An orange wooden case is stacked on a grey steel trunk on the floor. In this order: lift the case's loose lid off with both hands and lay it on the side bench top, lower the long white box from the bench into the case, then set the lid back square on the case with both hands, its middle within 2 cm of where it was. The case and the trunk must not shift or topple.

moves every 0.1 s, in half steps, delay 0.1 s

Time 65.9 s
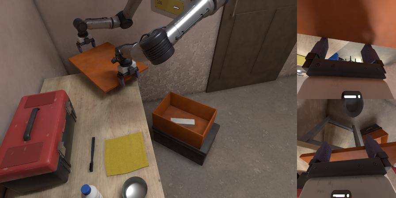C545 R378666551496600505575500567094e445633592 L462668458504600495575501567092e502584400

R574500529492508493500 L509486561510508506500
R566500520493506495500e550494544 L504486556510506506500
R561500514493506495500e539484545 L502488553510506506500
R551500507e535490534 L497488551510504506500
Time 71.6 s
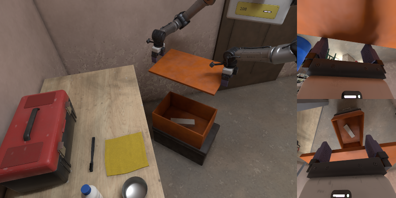C545 R504690543495600504555499583094e553649607 L609691473506600496555500583092e657609422

R524542481e508552494 L471528522e493544504
R524542481e508552494 L470530520e492544506
R524542481e509550495 L470530520e492544506
R524540481e509548495 L471530522e492544506
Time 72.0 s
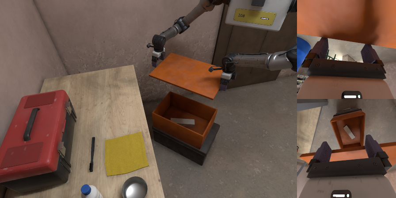C545 R504699543495600504555499583094e553658607 L609700473506600496555500583092e657618422

R525536483e509548495 L471524522e491540505
R525538483e509548495 L471526522e491540505
R524540481e509548495 L471526522e491540505
R524538481e508548494 L471526522e491542505
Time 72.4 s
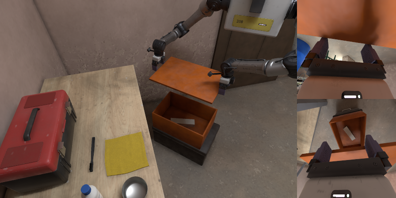C545 R504708543495600504555499583094e553667608 L609709473506600496555500583092e657627422

R524536481e506548495 L471524522e491540505
R524538481e507548496 L470526520e491542505
R524538481e509550495 L468526521e491542505
R525532483e507548496 L471520522e491538505
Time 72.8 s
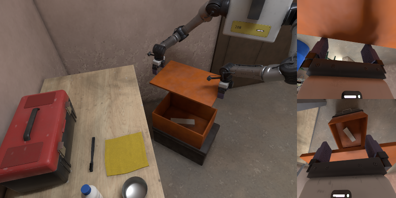C545 R504716542495600504555499583094e553676608 L609718473506600496555500583092e657636422

R525520483e506540495 L471508522e492528502
R524510481e506526495 L469496523
L468490521
hold
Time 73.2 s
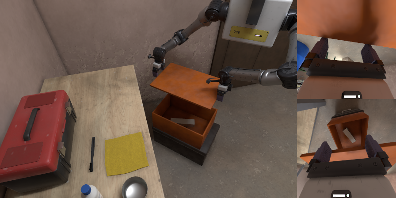C545 R504721543495600504555499583094e552682608 L609723473506600496555500583092e657642421

hold
hold
R523510484 L474500520
R520522483 L475512517
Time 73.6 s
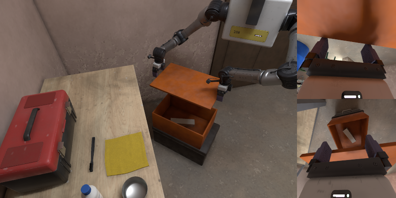C545 R504722543495600504555499583094e552682608 L609723473506600496555500583092e657642421

R520538483 L475528517
R519552484 L475540517
R519568484 L476558519
R519582484e526528480 L475574517
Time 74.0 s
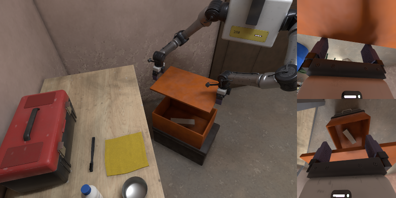C545 R504731542496600504555499583094e554684607 L609732473505600497555500583092e657647423

R519594484e526532473 L476586519
R520602483e525532469 L476592519
R519604484e523530466 L475594517
R519604484e520530460 L475594517
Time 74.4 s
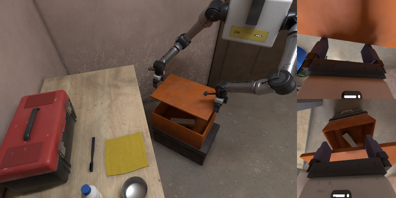C545 R504752542496600503555499583094e558689602 L609754473505600497555500583092e657659429

R519598484e515528459 L473588518e502566551
R519592484e512526458 L476582519e508568554
R519582484e509522457 L476572519505498509500
R518576482e507520456 L476566519
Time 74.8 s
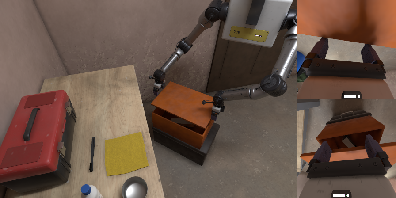C545 R504774542496600503555500583094e560694594 L609775473505600497555499583092e658674440

R518568482e505518457 L473558518
R517560485e505516457 L473550518
R517552485 L474542520
R519546484 L474534520e497530547
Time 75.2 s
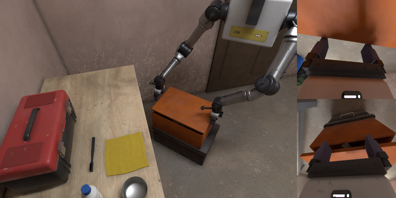C545 R504788542496600503556500583094e560697584 L608789473505600497555500583092e657683450

R519536484 L474526520e501528542
R519528484 L474520520e499522537
R517520485 L474512520
R497500499500500500500 L497500499500500500500
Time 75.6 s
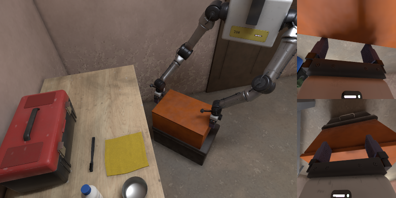C545 R504795543497600503556500583094e559699578 L609796473505600497556500583092e658688459

hold
hold
hold
hold
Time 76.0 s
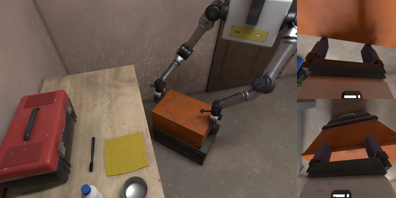C545 R504795542496600503556500583094e559699578 L609796472505600497556500583092e658688459

hold
R495498503499500498500 L502496499502500504500
R492496506498500496500 L505492497503500505500
R491496505496500497500 L506492495503500505500
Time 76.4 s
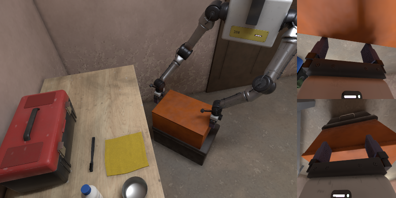C545 R503795543497600502556500583094e558699578 L609796472503600498556500583092e659688458

R493494504 L506490495
R494474505 L509470495501500502500
R494448505496500502500 L507446496497500504500
R494424505486500507500 L506424495487500509500
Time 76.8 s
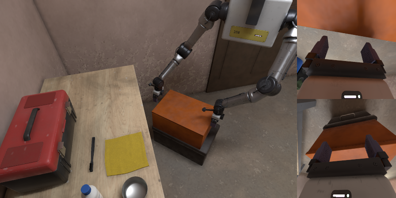C545 R502790544498600501556501583094e558698580 L610790471500600499556501583092e662686452

R495410507476500515500 L510412497476500515500
R497414511470500520500e544482590 L512416501470500520500e520466451
R500428509465500523500 L508428503466500522500
R501434506465500523500 L505432502465500523500
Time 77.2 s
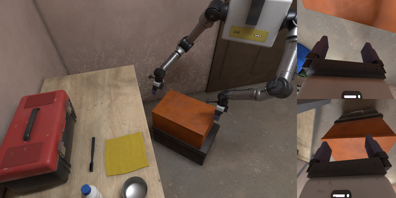C545 R501772545486597482554523581094e564694598 L612772471488597480554523581092e668679439

R498434505467500524500 L505434502467500524500
R497442504470500520500 L503444501471500522500
R500452504475500517500 L504454498474500516500
R499464503481500512500e526492525 L503464501481500512500e495496498
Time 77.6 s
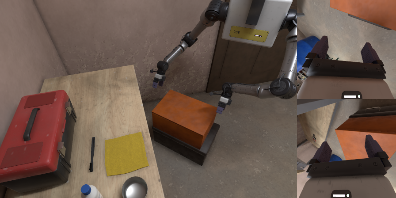C545 R501759546471587460548549573094e572690611 L613759471473587459548549572092e670677436

R499476503487500509500 L503476501487500509500
R500488500 L499488498
hold
hold
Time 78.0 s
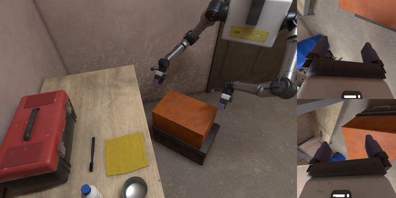C545 R501754547467582454545557568094e577688615 L613754471469582452546557568092e670676436

R500500500 L500500500
hold
R500500500
hold
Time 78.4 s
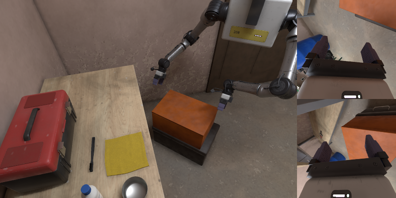C545 R501754547467582454545557569094e577688615 L613754471469582452546557568092e670676436

hold
hold
hold
hold
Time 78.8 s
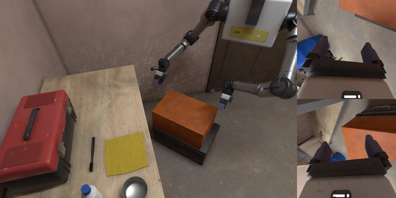C545 R501754546467582454545557569094e577688615 L613754471469582452546557568092e670676436

done
